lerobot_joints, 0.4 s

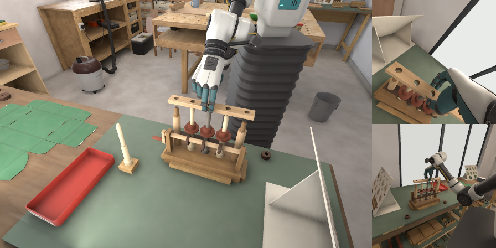R joints 29 18 101 6 -95 18, 541 -358 268, 1 0 -100, 95 -33 1, 26, tips 15 26 124, 23 68 125, 6 68 125, -10 43 56, -22 42 51. Torso joints 447. Base. Camera 1037 -431 607, -76 0 -65, -1 100 1
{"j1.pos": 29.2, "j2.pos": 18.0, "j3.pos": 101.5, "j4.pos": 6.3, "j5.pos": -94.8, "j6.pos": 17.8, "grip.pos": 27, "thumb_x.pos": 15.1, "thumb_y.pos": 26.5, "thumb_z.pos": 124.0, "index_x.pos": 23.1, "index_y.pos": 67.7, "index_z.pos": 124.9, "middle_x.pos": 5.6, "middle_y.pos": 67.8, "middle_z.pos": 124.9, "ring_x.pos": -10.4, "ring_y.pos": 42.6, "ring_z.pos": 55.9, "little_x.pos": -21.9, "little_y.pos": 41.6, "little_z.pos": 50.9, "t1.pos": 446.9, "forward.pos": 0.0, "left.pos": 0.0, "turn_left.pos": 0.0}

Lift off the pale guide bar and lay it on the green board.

{"j1.pos": 22.1, "j2.pos": 18.7, "j3.pos": 111.4, "j4.pos": 6.7, "j5.pos": -97.7, "j6.pos": 20.6, "grip.pos": 12, "thumb_x.pos": 17.6, "thumb_y.pos": 52.1, "thumb_z.pos": 115.1, "index_x.pos": 21.7, "index_y.pos": 54.8, "index_z.pos": 121.0, "middle_x.pos": 5.3, "middle_y.pos": 54.9, "middle_z.pos": 119.9, "ring_x.pos": -10.6, "ring_y.pos": 42.9, "ring_z.pos": 55.8, "little_x.pos": -21.5, "little_y.pos": 41.6, "little_z.pos": 50.8, "t1.pos": 446.8, "forward.pos": 0.0, "left.pos": 0.0, "turn_left.pos": 0.0}
